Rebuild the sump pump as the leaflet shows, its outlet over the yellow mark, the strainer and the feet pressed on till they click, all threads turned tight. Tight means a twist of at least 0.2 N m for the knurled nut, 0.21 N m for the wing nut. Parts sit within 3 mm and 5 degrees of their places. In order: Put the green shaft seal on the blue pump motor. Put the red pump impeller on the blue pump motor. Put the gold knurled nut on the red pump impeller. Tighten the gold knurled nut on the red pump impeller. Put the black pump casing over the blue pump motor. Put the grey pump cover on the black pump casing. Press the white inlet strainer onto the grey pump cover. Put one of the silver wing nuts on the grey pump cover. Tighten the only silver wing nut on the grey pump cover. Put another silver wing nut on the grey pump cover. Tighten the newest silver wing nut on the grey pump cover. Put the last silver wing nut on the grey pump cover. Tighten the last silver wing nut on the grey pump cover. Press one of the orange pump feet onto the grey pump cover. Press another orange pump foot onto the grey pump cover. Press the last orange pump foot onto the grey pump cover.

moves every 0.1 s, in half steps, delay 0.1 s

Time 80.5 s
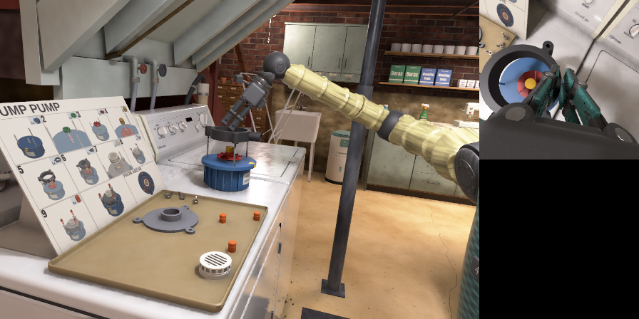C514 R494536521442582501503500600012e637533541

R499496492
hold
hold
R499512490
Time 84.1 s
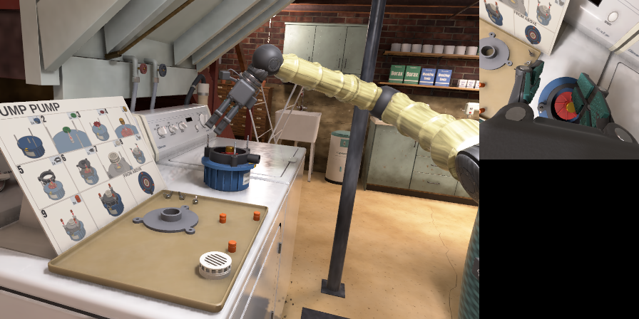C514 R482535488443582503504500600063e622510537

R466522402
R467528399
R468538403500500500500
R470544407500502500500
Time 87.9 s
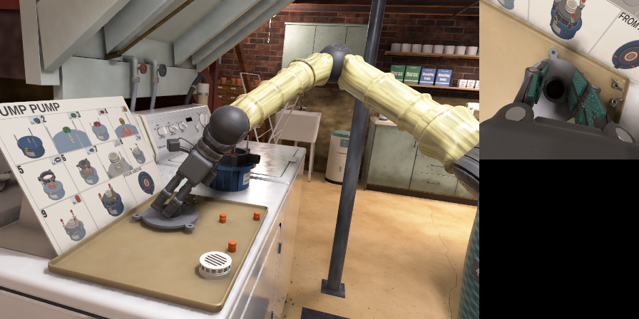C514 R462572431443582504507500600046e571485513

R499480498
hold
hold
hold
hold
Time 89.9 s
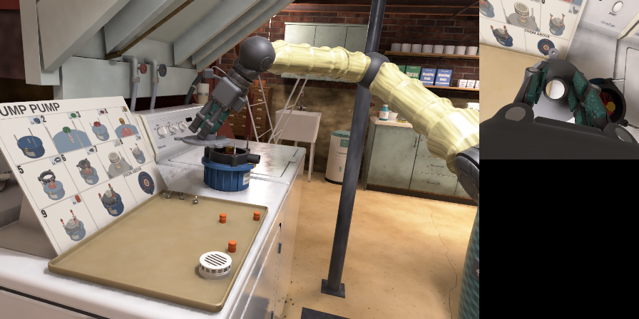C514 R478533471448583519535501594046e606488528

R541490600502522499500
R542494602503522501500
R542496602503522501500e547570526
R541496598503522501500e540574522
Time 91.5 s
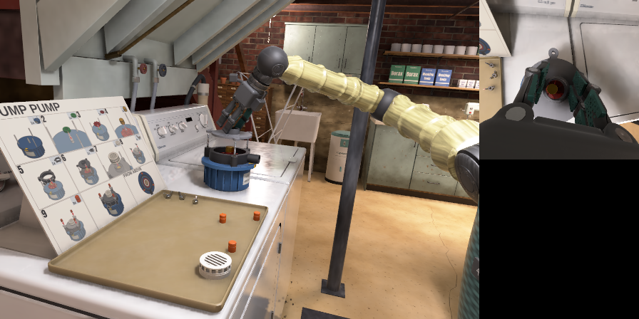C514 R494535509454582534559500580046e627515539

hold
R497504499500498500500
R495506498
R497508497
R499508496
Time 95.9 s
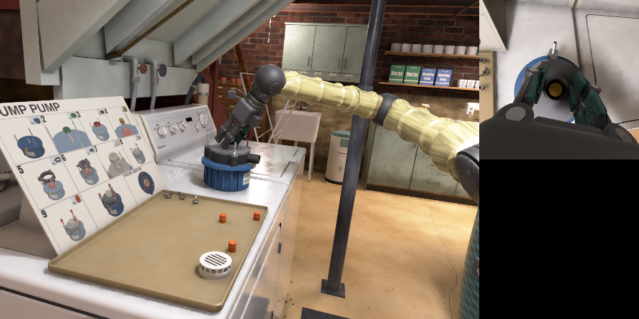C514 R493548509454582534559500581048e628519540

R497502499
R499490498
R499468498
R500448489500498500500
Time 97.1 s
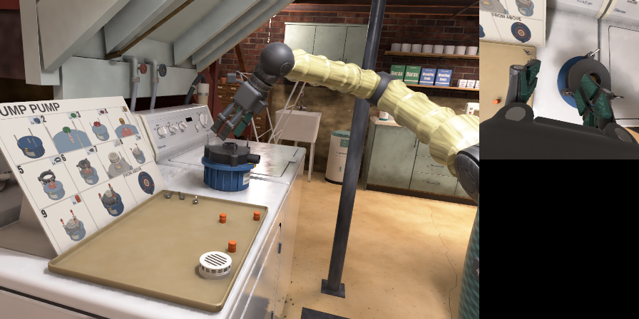C514 R492537475451583525544499590073e615497533

R498528391497482499500e450460477
R497532393497484499500e446456472
R498532391497484499500e443454469
R497532389497482499500
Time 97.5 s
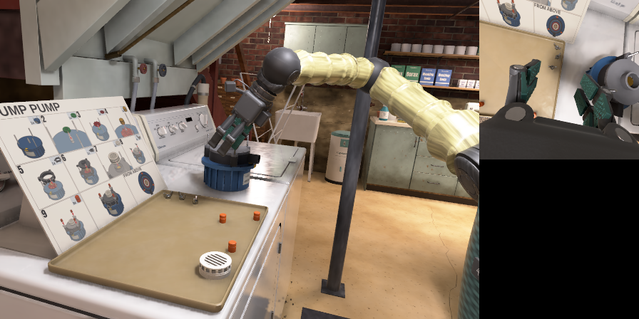C514 R492542451449584519533499594073e602488527

R498532391498482501500
R498534392498482501500
R498534391498482501500
R498532391498484501500
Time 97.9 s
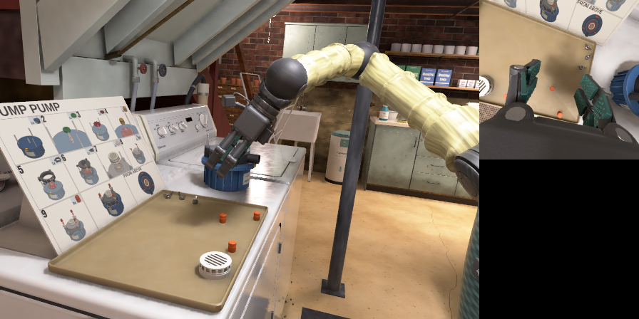C514 R492549427447584512521500598073e587478517

R498532391498484501500e421470443
R496532391498482501500
R496534391498482501500
R497534393499484503500
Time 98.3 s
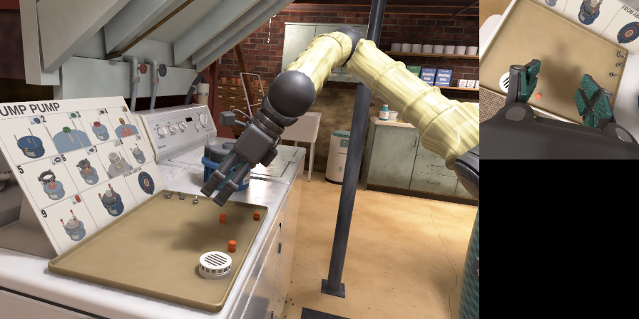C514 R491556404446584505509500600073e568471503

R498534392499484503500
R497538412499486503500
R498548446499490503500
R498546475e467520484
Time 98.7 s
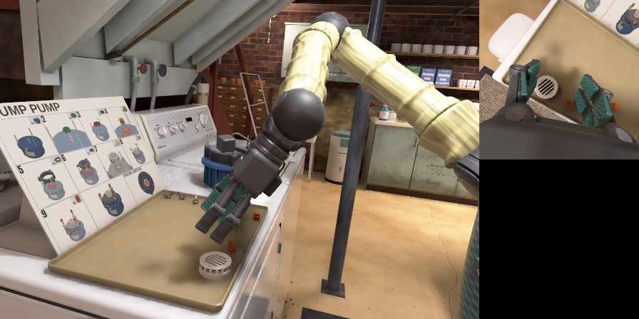C514 R491562385445583500499499600073e556468491

R500534494e482520498
R500522500
R500514500
hold
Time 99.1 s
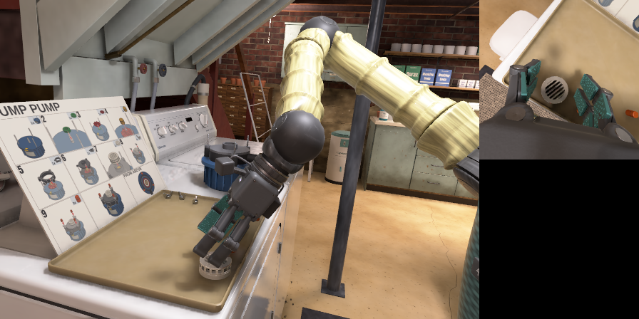C514 R491570382444583498497500600073e551472488

hold
hold
R501502497
hold
hold
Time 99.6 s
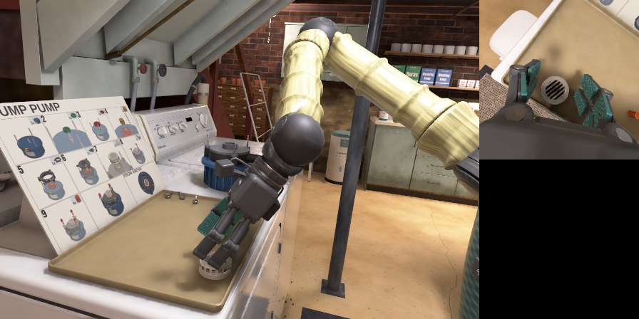C514 R491570381444583498497500600073e550473488

hold
R500514500501500497500
R500524500
R500528500
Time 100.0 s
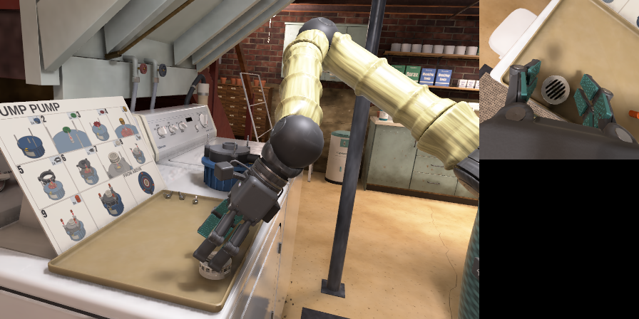C514 R491573381445583499497500600073e549473488

R503524501
R502516499
R500510500
R500506500
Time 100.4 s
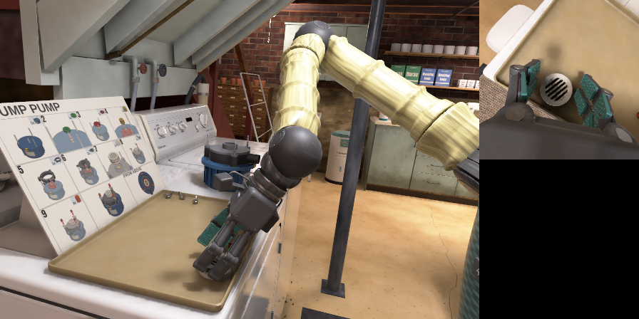C514 R491576382445583499497500600073e547475487

hold
R502502499500500500474
hold
hold
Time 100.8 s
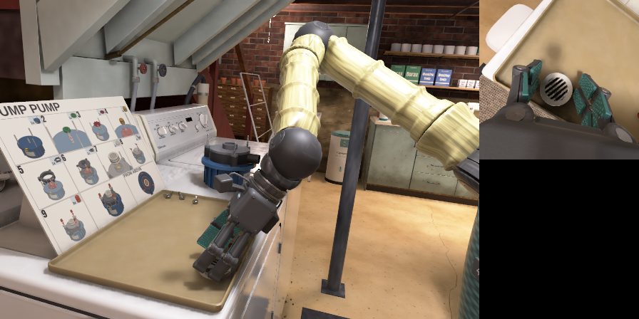C514 R491577382445583498497500600059e547475487

hold
R499500498
R499484498
R500468500
R502462499
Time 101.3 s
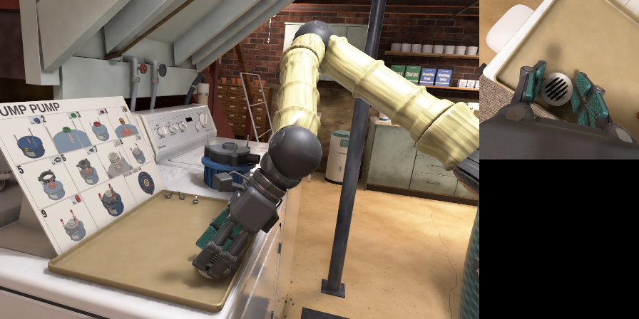C514 R491575382445583498497500600056e548474487

R499464498
R497480499
hold
R500502500
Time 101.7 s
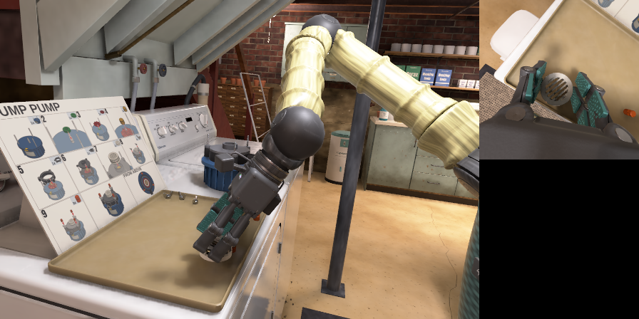C514 R491568382445583498497500600055e552471488

hold
R501500502
R502488518500502500500
R501476540499506498500
R503468569499508498500
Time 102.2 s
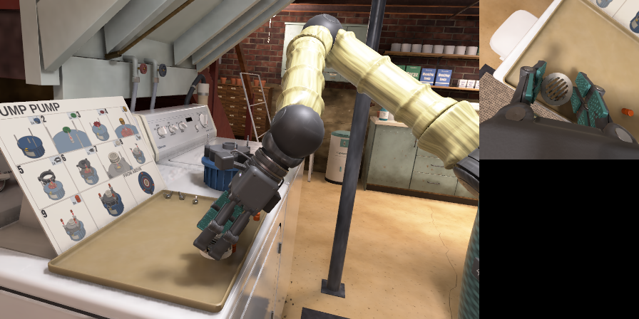C514 R491567383445583499498500600055e553470490

R503464592499512498500e580510572
R504464602501514497500e586518576
R503464605502514499500
R501464601502512499500
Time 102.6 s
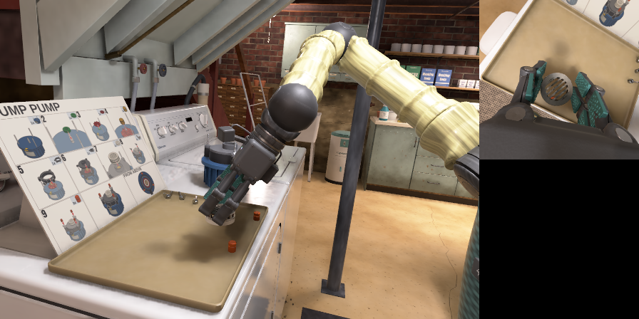C514 R492558405446584503507500600055e574474509

R502462603502514499500
R501464606502514499500
R501464606502514499500
R502464603502514499500
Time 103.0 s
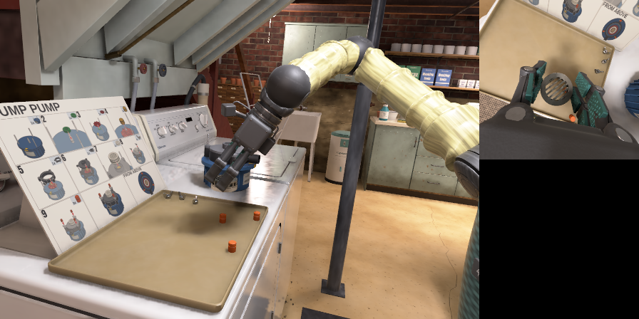C514 R492549428447584508516500599055e593481521

R502462603502514499500e570542541
R500462604502514499500e564546537
R501464606502514499500
R502468608502514499500
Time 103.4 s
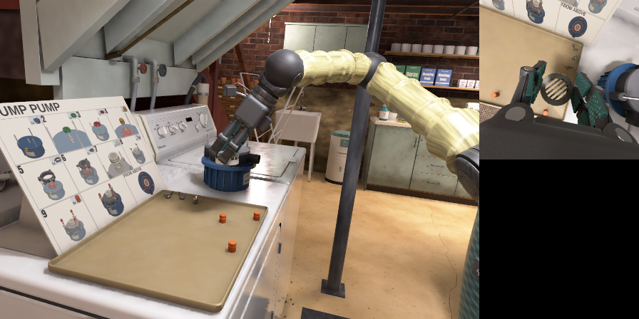C514 R492542448448585513524500597056e604489528

R503472605503514501500
R502478608503514501500
R500484610503516501500
R501492612503516501500
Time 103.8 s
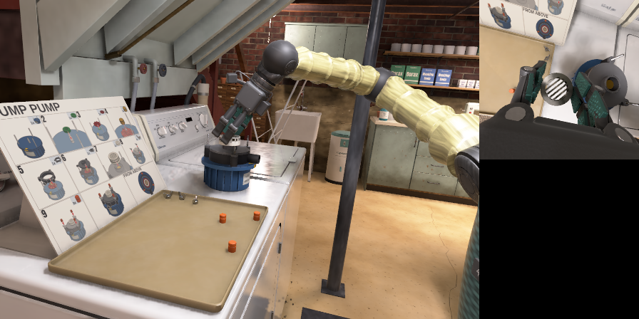C514 R493535472449584518534501594056e617500534

R502496609503514501500
R502498609503514501500
R501504606503514501500
R500518578503512501500
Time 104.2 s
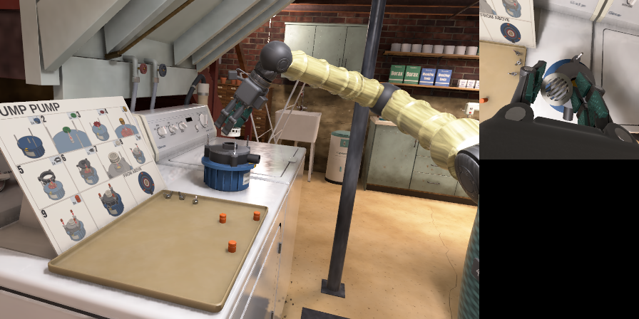C514 R493534497451584523544501590056e625512538

R501530544
R500530517
R501524502
R501516497
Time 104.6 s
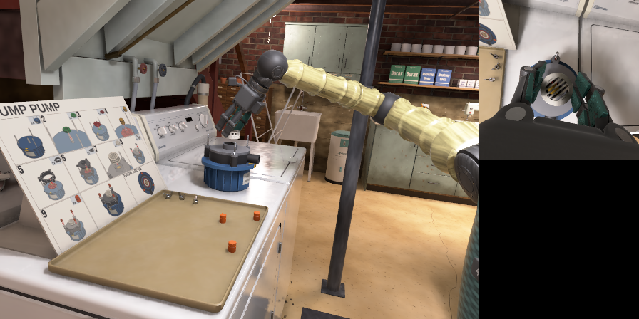C514 R493539509452583526548500588056e629518539

R499508498
R500504500500502500500
hold
hold
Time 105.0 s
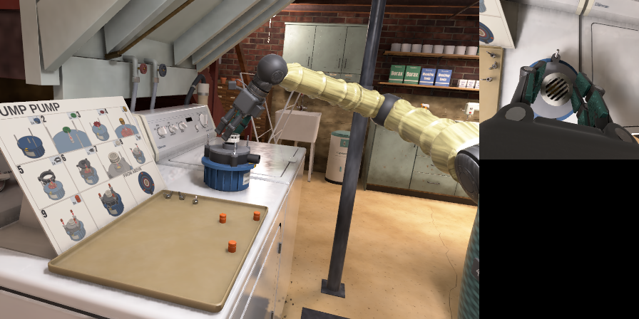C514 R493541509452583527549500587056e629519539

hold
hold
R501506496
R501512496
R501514496
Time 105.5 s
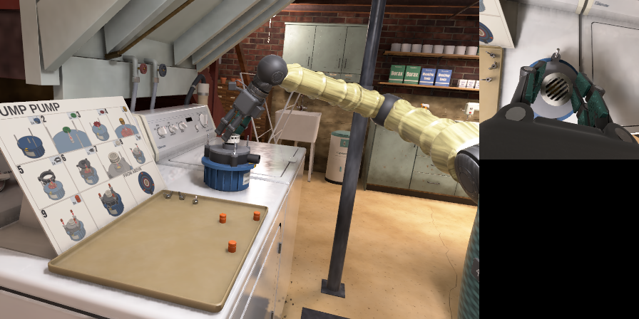C514 R493542508452583527549500587056e629520540

R501512497
R499510498
R499514498
R499518498
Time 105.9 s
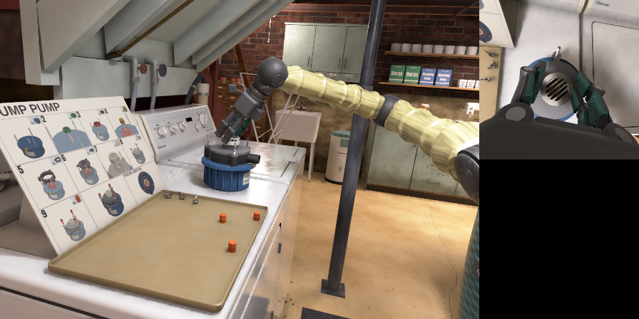C514 R493543508451583528549499587056e629520540

R500520500
hold
hold
R496514499
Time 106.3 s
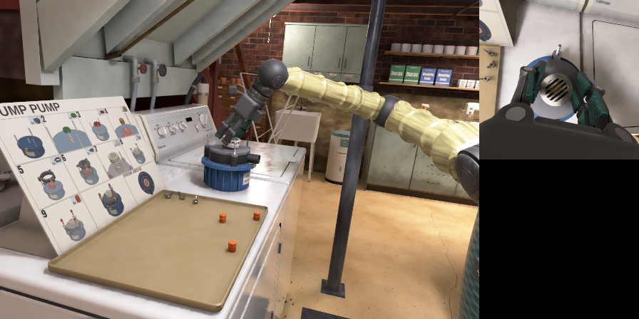C514 R494544508452583528549500587056e630521540

R496516499
R496522499
R494526500
hold
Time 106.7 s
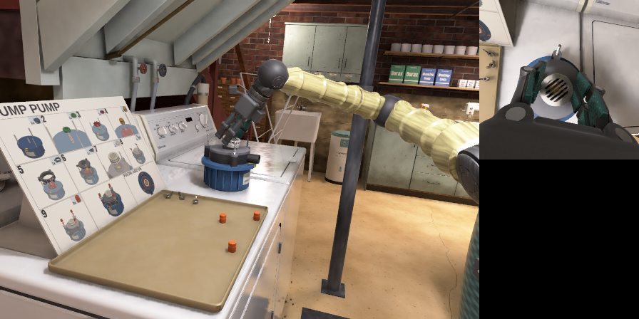C514 R494544508451583528549499587056e629520540

hold
R497516499
R499506498
R501500497
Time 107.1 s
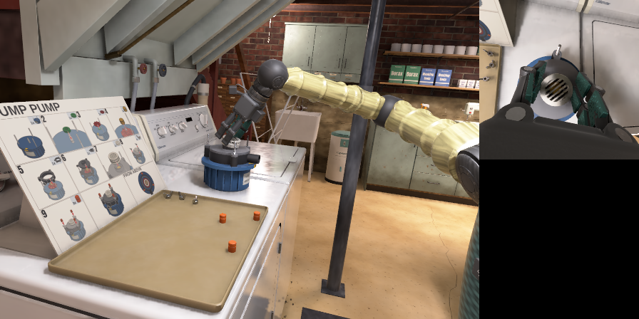C514 R494544508452583528549499587056e629520540

R499496498
R499494498
hold
hold
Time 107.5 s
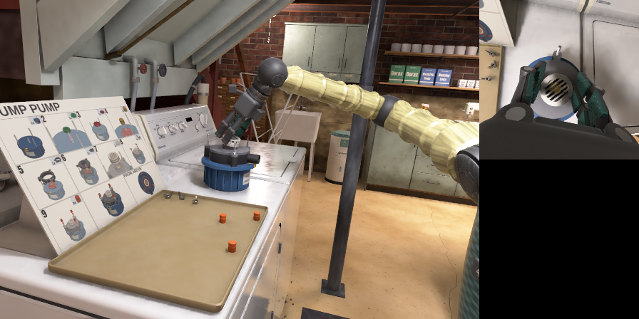C514 R494543508452583527549500587056e629520540

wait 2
R497516499
R496530499
R494530502
R492538503
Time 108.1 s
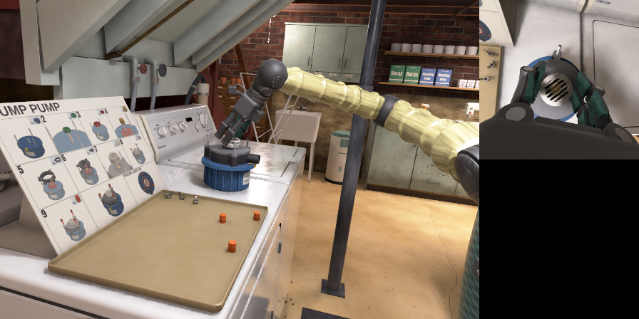C514 R493544508452583528549500587056e629520540

R493540505
R493538505
R498514501
R505488496
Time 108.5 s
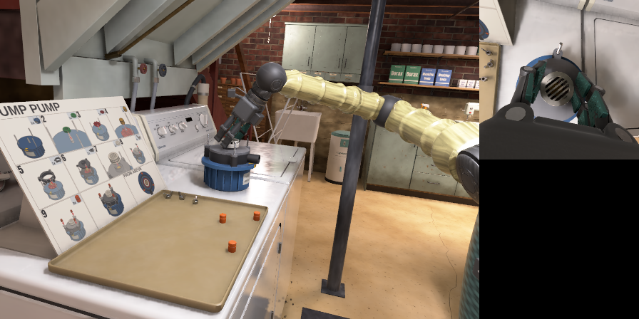C514 R493547508452583527549500587056e629521540

R505480496
R503480497
R501490496
hold
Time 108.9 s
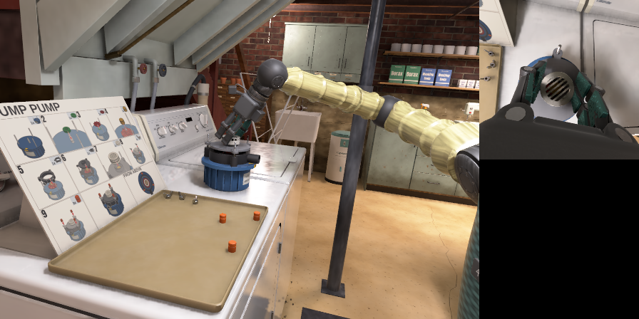C514 R493544508452583527549500587056e629520540

hold
hold
hold
R501510497
R501518497
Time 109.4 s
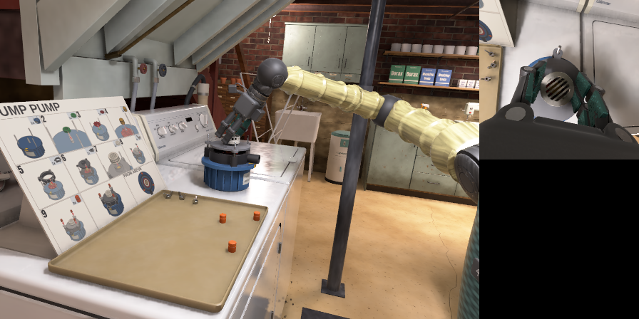C514 R493544508452583527549500587056e629520540

R501516497
R501506497500500500516
hold
hold
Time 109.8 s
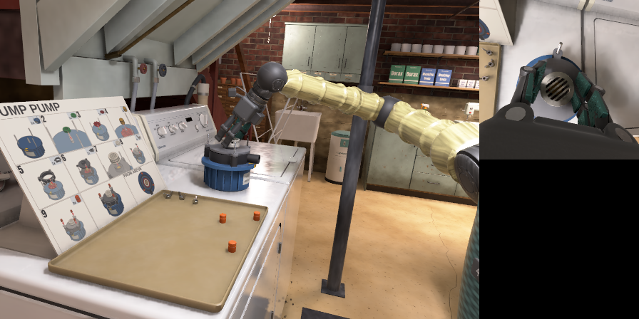C514 R494546508452583527549500587069e630521540

hold
R500498500
R499478498
R497456492501494497460
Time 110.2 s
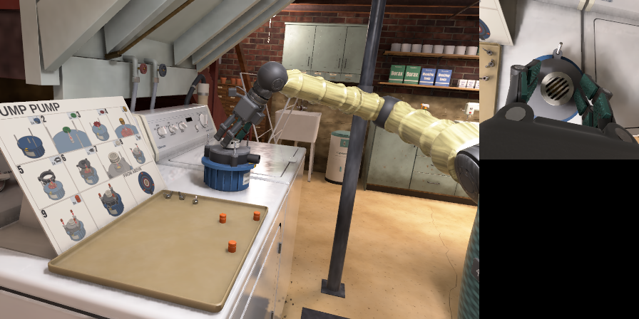C514 R494545508452583527549500587072e629520540

R491452475508478487460
R485460457515460476460
R478478444519446468475
R476494436519436464500e439424477
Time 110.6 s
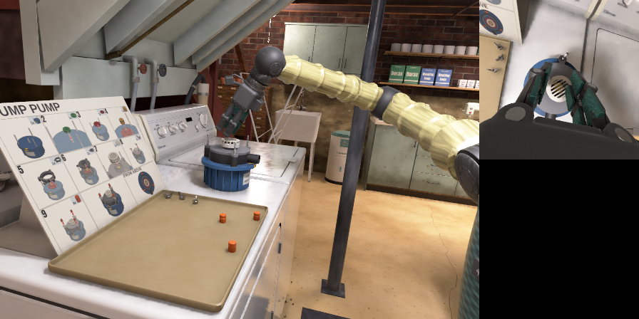C514 R492536503456586524534491594029e625511538

R475502435517432464500
R473504435514432468500
R476512436510432469500
R478522436508430470500
